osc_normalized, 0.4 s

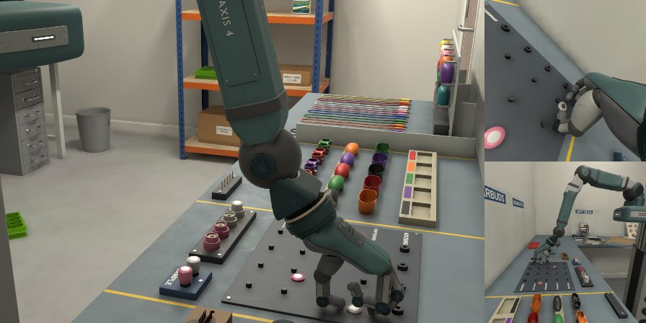R 597 217 802, 0 0 -100, 94 35 0, 15, tips 17 26 106, 17 68 108, 6 44 74. Camera 861 -394 1227, -56 77 -32, 81 59 1

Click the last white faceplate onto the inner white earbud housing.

[-0.003, -0.002, 0.002, 0.000, 0.000, 0.000, 0.85, 0.007, 0.030, 0.000, 0.007, -0.031, 0.000, 0.000, 0.000, 0.000]
